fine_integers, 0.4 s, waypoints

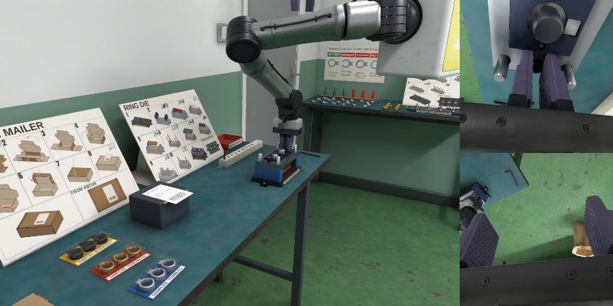R 598 -170 1394, 0 0 -100, 0 -100 0, 94. L 364 197 891, 0 0 -100, 96 28 0, 12. Base. Camera -418 1217 1271, 69 -65 -31, -68 -73 0
59773,-16966,139351,31412,-1,11,9400,36434,19702,89086,-18804,-25161,-5,1153,0,0,0

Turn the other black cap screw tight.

59774,-16972,139349,31412,-2,10,9400,36435,19700,89134,-18839,-25135,-7,2680,-2,6,1
